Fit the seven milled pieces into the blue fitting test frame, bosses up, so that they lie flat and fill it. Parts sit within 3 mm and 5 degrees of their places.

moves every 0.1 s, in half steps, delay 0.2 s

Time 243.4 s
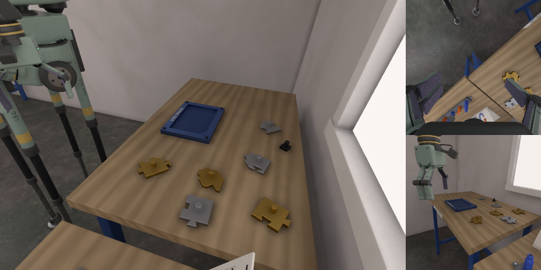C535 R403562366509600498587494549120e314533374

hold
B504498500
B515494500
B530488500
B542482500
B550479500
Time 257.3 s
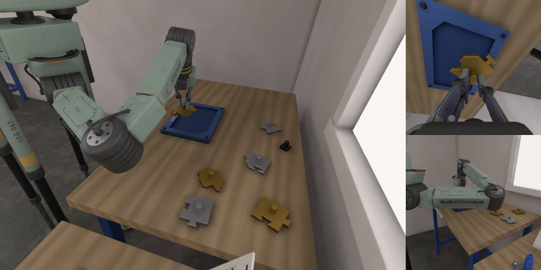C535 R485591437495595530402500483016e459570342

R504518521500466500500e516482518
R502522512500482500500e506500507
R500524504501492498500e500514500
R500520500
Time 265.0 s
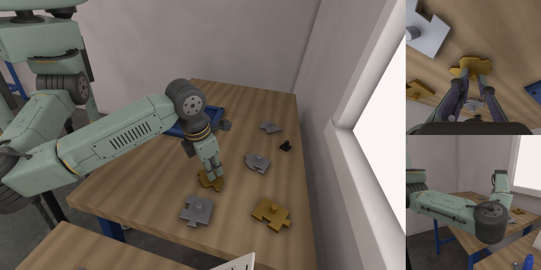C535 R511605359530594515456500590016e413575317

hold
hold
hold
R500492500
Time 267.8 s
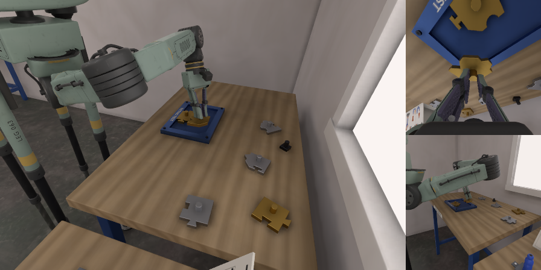C535 R501593419518594471585500552016e461538351

R499522502500502500500e509520499
R500514500e506514501
R500508500e502504501
hold
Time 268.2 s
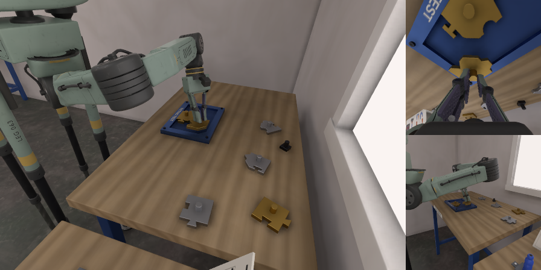C535 R501599420517594471587500550016e462541351

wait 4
R500498500
R500500500501500498500
R500504500
R497506501
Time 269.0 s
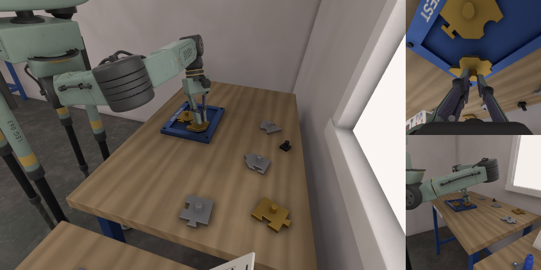C535 R501599420517594471586500550016e462541351

R499506502
R499506502
R500506500
R500508500
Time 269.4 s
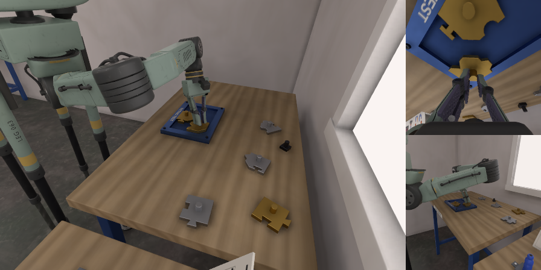C535 R501601420518594472586499550016e462542351

R500506500
R498504499
hold
R500500500
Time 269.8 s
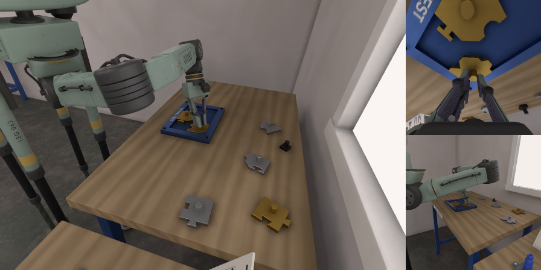C535 R501603420518594472586499550016e463542351

hold
hold
R499498502501500498500
hold
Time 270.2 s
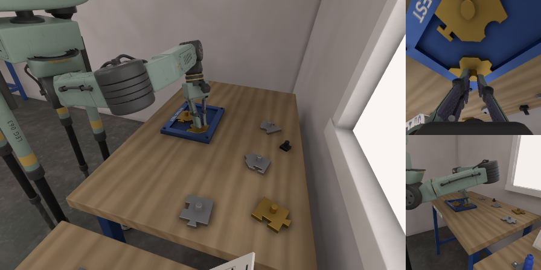C535 R501603420517594471587500550016e463543351

hold
R500502500500500500510
R500502500500500500508
hold
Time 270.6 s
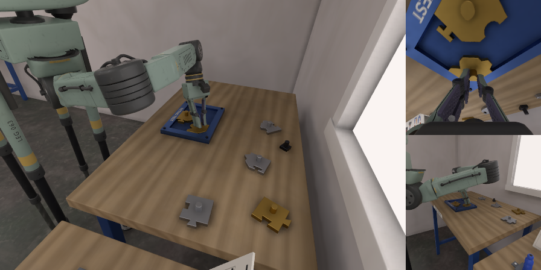C535 R501603420518594471586499550017e463542351

hold
hold
hold
R500492500
R500482500
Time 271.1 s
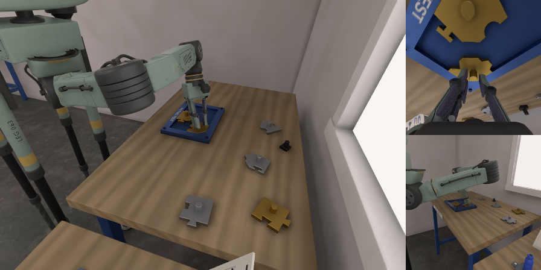C535 R501603420518594471586499550024e463543351

R501466498
R504454495
R517454486500502500500
R532462472500504500516
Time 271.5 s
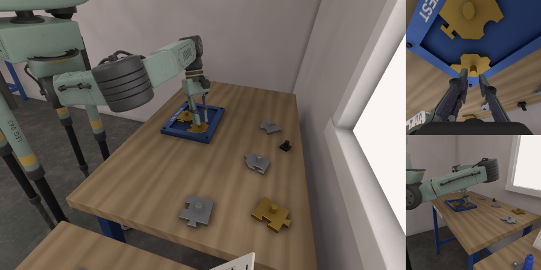C535 R501597419518594472586499550024e462539351

R552476455498506499500
R566488443498508499500
R575496436498508499500
R574500438498508499500e499514491
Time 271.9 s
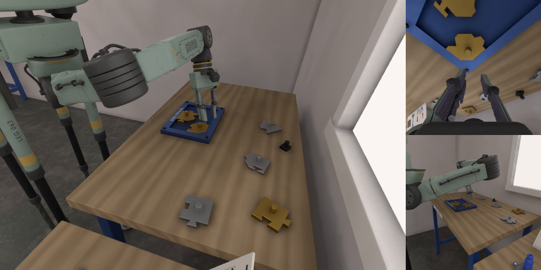C535 R511591411516594470589499546039e459538349

R575502436498508499500
R575502436498508499500
R576502435498508499500
R575506436497508497500
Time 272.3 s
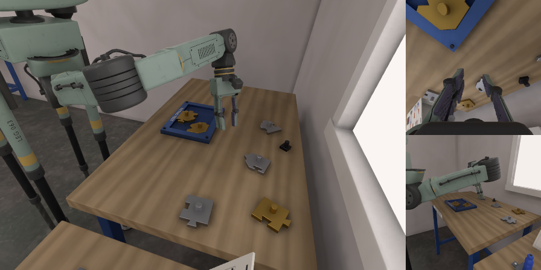C535 R527591397514594469591500541040e460540349

R574512438497506497500
R569516445499506497500
R553516457498506499500
R533516473
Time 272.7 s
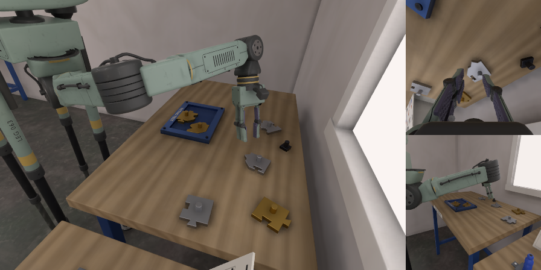C535 R543593385512594467593500536040e463543351

R515514489
R505508498
hold
hold
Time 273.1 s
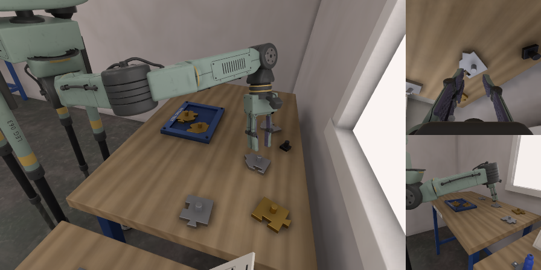C535 R547596381512593466594500535040e464544352

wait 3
R502512496
R504524491
R504532486
R503532488
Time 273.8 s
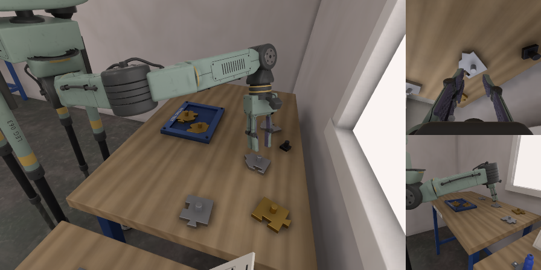C535 R548598380512593466594500535040e464546352

R504530491
R503524493500500500490
R502514494
R501506498
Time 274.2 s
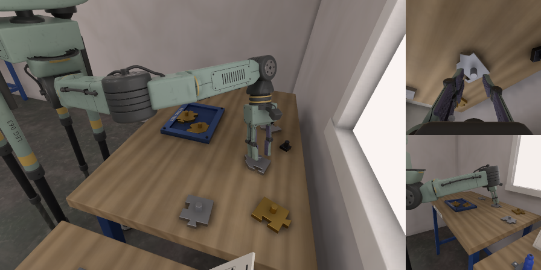C535 R548604378512593466594500535040e464548351

R500502500
R500502500
R500500500500500500463
R500500500
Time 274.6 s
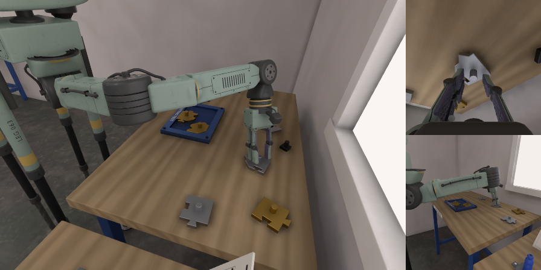C535 R549605378512593466594500535030e464549351

hold
hold
hold
hold
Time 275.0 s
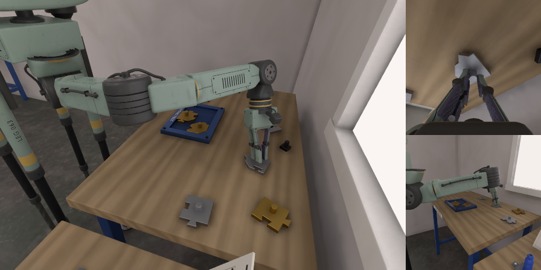C535 R549605378512593466594500535016e464549351

hold
hold
hold
R500492500
R500480500500498500500
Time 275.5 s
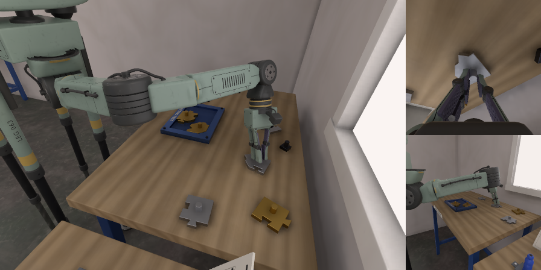C535 R549605378512593466594500534015e464549351

R494462504500492500500
R488450508500482500500
R478444517500466500500
R469448522500452500500
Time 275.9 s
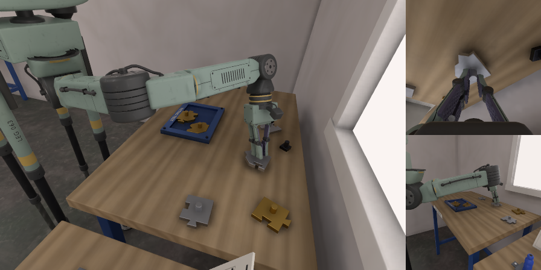C535 R547597379516593467590500543015e463545350

R462464527500444500500e458490460
R460482528500440500500
R461494529500438500500
R462498527501440503500
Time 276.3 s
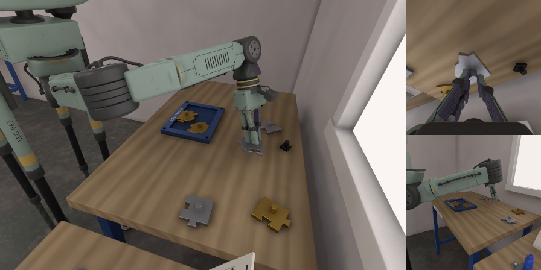C535 R539591384528593476565500576015e454543342

R460500528501440503500
R459500530500440500500
R461500531500440500500
R461500529502440501500
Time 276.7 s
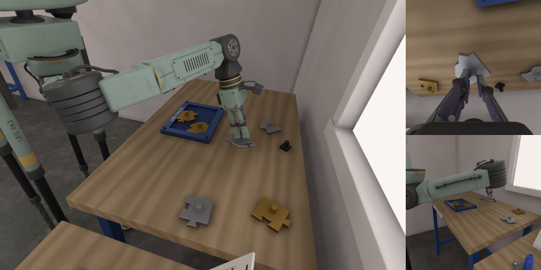C535 R531590390535593488531500595015e446545334

R462498527502440501500
R458500528499438502500
R460500528499440502500
R459500530500438500500e485538485
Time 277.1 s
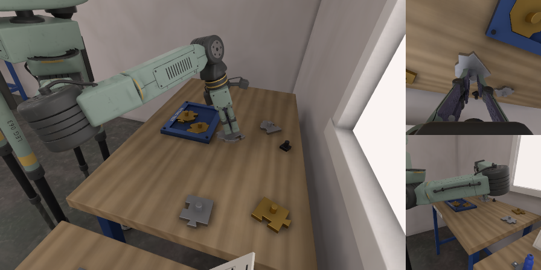C535 R523590396536593504487500599015e440550328

R459500530502440501500
R459500530502440501500
R460500528500440500500
R458500528500438500500
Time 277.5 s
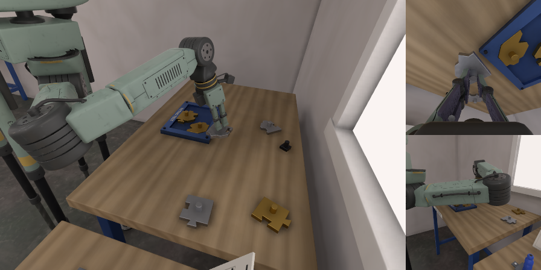C535 R514590402530593520445500583015e437557325

R458500528499440502500
R457498529499438502500
R459498530500438500500
R457500529500438500500
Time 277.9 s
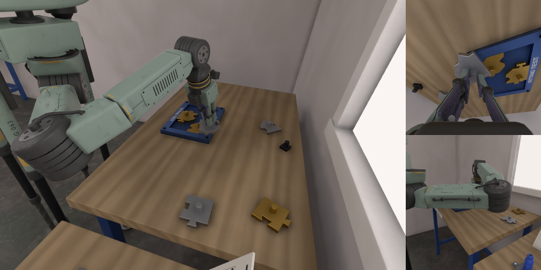C535 R505590408519593531414500551015e437563325

R458500528500440500500
R460500528500440500500
R458500528500440500500
R458500528499438502500
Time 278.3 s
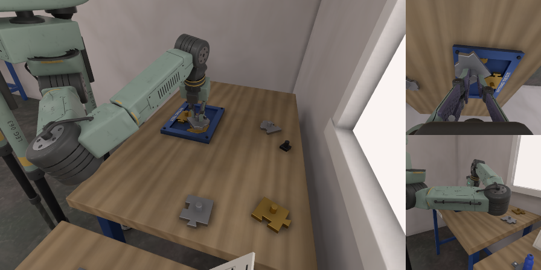C535 R496590414504593536400501509015e441567327

R458500528499440502500
R460500528500440500500
R461506525500444500500e524494515
R465512522500450500500e516486513
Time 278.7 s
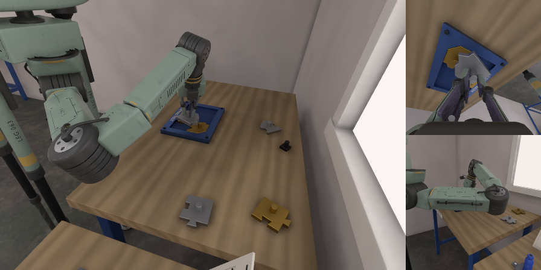C535 R487591420488593534406500465015e447570331

R477520514500466500500e510496507
R488528508500480500500
R495528502
R497522501
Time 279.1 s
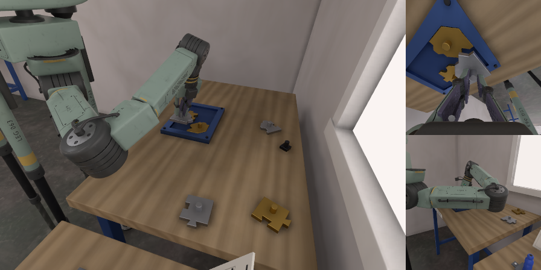C535 R481596423479593529420500440015e450569333

R500516500
R502510501
hold
R500500500
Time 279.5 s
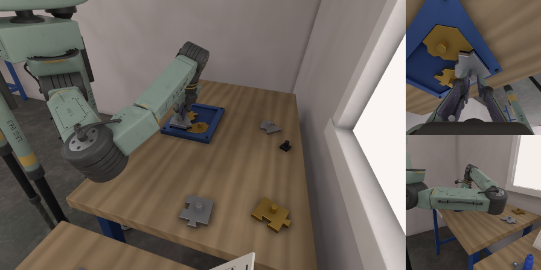C535 R481599423479593529420500441015e449571333

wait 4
R500502500499500502500
R500504500
R500506500499500502500
R500508500
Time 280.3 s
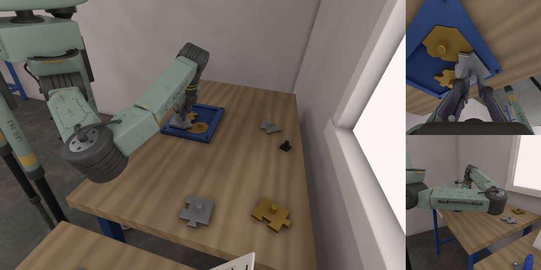C535 R481599423478593529419499441015e450572333

R500508500
R501510498
R501510498
R500508500
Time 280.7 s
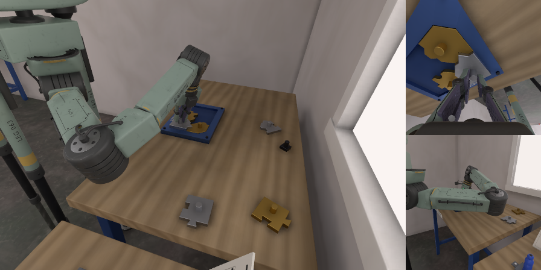C535 R481601423478593529420499441015e449573333

R500506500
hold
hold
hold
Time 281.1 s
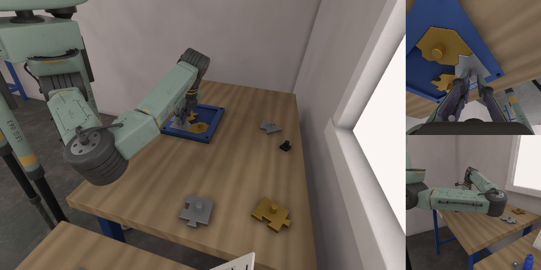C535 R481603423478593529419499441015e449573333

R500500500500500500510
R500500500500500500509
hold
hold
hold
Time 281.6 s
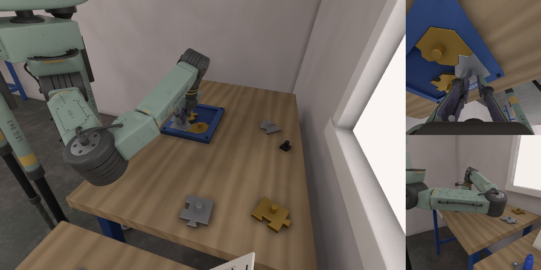C535 R481603423478593529419499441023e449573333

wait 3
R500492500
R500482500
R501466498
R501456494
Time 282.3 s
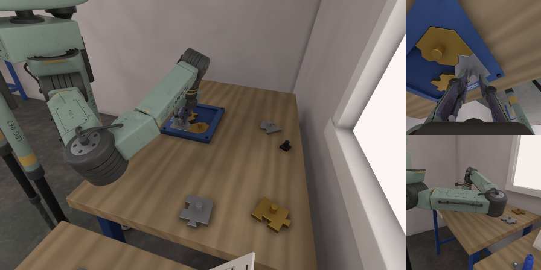C535 R481601423478593529419499441024e449572333

R504454476497498497500e483442488
R509462454492498492516e467434480
R514476426488498488500e449438472
R520490402482496486500e434446465
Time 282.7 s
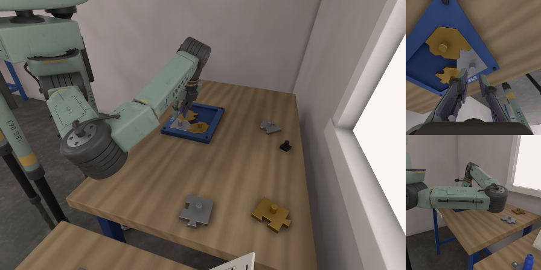C535 R482592418480594526420500440026e446562331

R520498393480496485500e428444469
R521500389481496483500e423450471
R520500391481496483500e431466477
R520500391481496483500e434466482
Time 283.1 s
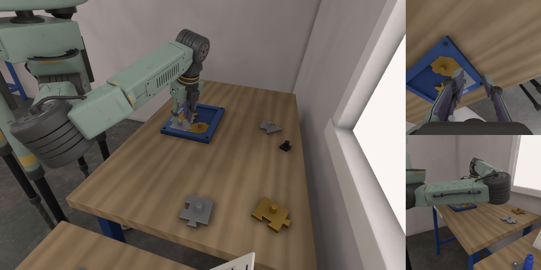C535 R486591399489598515421501438041e432551324

R520500391478496484500e434460487
R520500391478496484500e439474489
R522500392480496485500e446492488
R522500392481496483500
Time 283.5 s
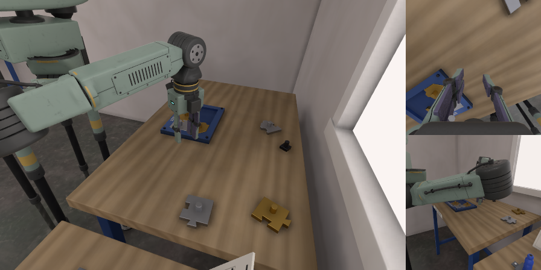C535 R491591373503600499424502435041e418545321

R521502389479496482500
R520506391478496484500
R522510392478496484500
R520514402480496485500
